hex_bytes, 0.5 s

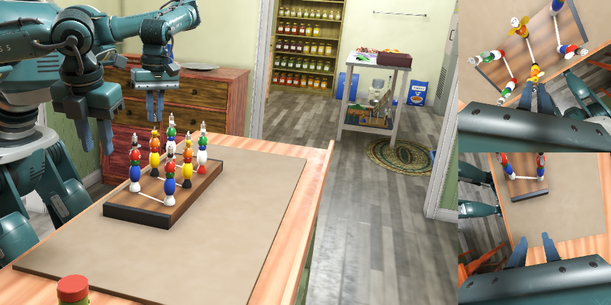R -222 268 763, 8 97 25, 96 0 -29, 30. L -172 299 1104, 0 100 1, -91 0 -42, 11. Base. Camera 508, 2 33 94, 100 -6 0

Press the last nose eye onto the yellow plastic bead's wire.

800800800800800800B9681581784C800800800FF2800800800
